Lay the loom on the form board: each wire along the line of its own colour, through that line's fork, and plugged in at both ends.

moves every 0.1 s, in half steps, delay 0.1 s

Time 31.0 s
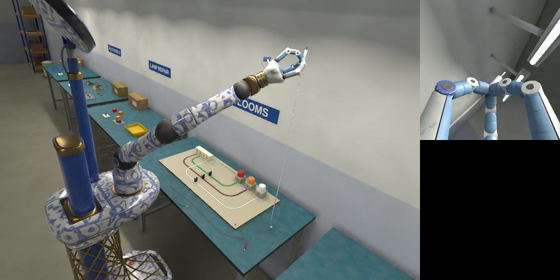C528 R587540489584447493467458415000t500491633i505503631m493505634e463609471

R440530562500482534500t500508494i491495494m512492490
R439540566500480537500t500509493i491495493e392426522
R442544563500482537500i490495493m513492489e395430545
R449546559498482535500
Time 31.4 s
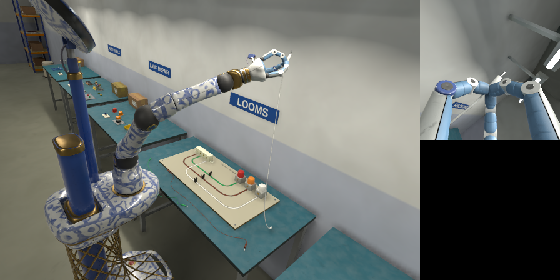C528 R576546500593464503485453413000t500491633i505503631m493505634e447598472

R453548558497482534500
R457552556496482532500
R454552553497482531500
R449554553496484532500
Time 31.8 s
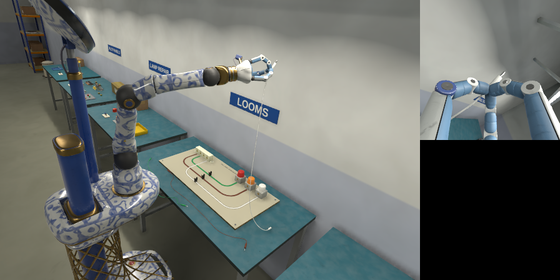C528 R566557515598489518510450414000t500491633i505503631m493505634e424583503

R450568552494482537500
R456570555491482537500
R459568558490480535500
R459566561487480535500
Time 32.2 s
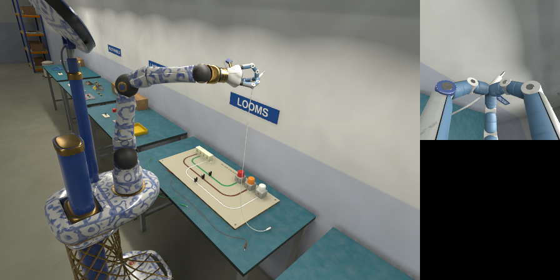C528 R556571526595513529532450419000t500491633i505503631m493505634e418584521

R459566558487480535500
R459568558486480534500
R459568558487480532500
R459566558484480532500e504504513
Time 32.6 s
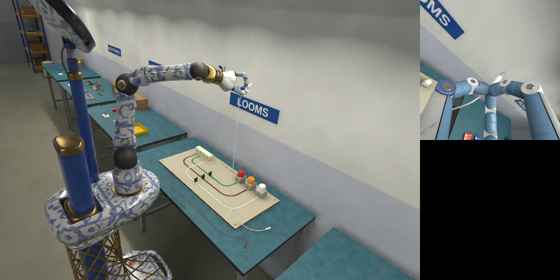C528 R547586539584538539554453430000t500491633i505503631m493505634e417585525

R460566559483478531500e507504513
R461566558483480531500
R460566556481480530500
R459564558479480530500
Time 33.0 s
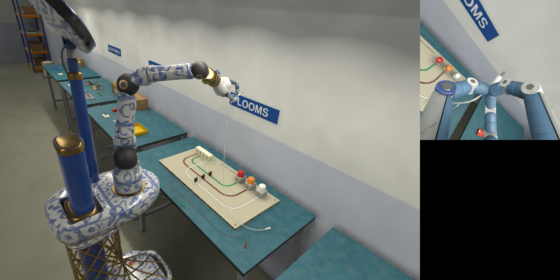C528 R539599549570557544570459442000t500491633i505503631m493505634e418585527

R457566559479480530500e515506518
R457568559484484524500e503508528
R454574565489488517500
R451578568493492510500t500508494i492496494m511492490
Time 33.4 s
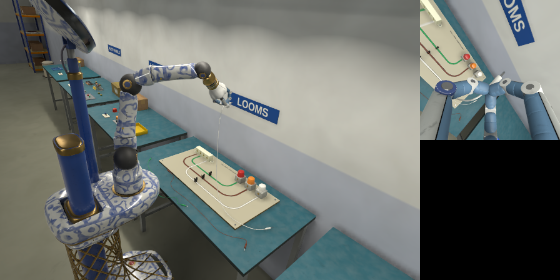C528 R529616563550576542585467458000t500491633i505503631m493505634e418587533

R450580566t500509494i491495494m512492490
R450578566i490495493m513492489
R450576563t500508494i491496494m512492490e449518539
R451578565i492496494m511493491
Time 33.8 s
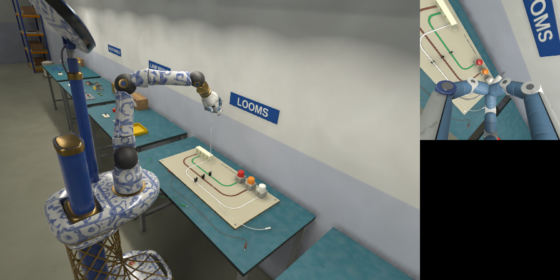C528 R520630575547578542587469461000t500491633i505503631m493505634e410589538

R451580565t500507495i493497495m510493492
R450580566i492496494m511493491
R450578566t500508494i491495494m512492490
R454572562t500509493i490495493m513491489
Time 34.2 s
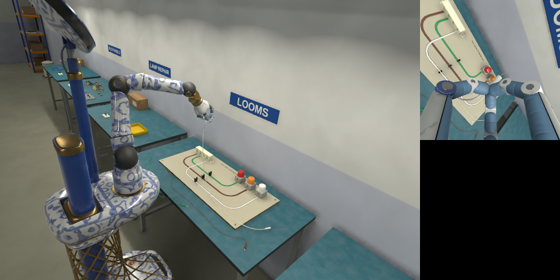C528 R508649591547578542587469461000t500491633i505503631m493505634e400594546

R457568556e472522528
R463560548500500500500
R469550542t500509494i491495494m512492490
R474540534t500507495i493497495m510493492
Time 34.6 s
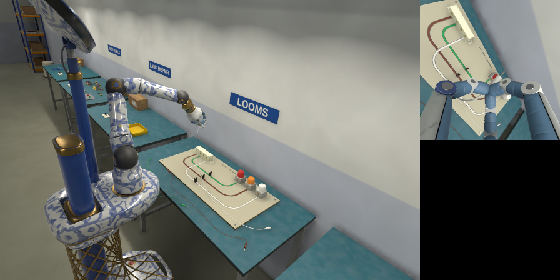C528 R501662601547578542587469461000t500491633i505503631m493505634e395597550

R479534527
R484524521
R490516515
R496508507
